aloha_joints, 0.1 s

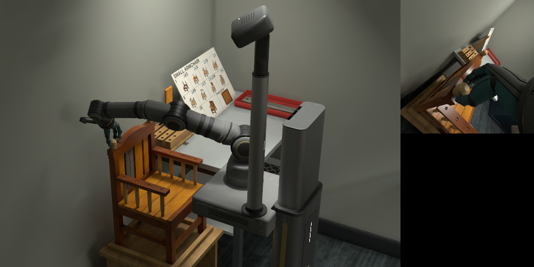R joints -29 62 -29 42 -11 85 101, 608 67 526, 1 0 -100, 7 -100 0, 30, tips 13 17 105, 18 60 105, 3 60 105. Torso joints 569. Base. Camera -818 1865 1782, 44 -77 -47, -87 -50 0
[-0.506, 1.081, -0.507, 0.738, -0.194, 1.484, 1.755, 0.37, 0.013, 0.017, 0.105, 0.018, 0.060, 0.105, 0.003, 0.060, 0.105, 0.569, 0.000, 0.000, 0.000]

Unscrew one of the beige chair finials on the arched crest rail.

[-0.490, 1.120, -0.506, 0.667, -0.181, 1.543, 1.777, 0.38, 0.013, 0.018, 0.105, 0.018, 0.060, 0.105, 0.003, 0.060, 0.105, 0.569, 0.000, 0.000, 0.000]
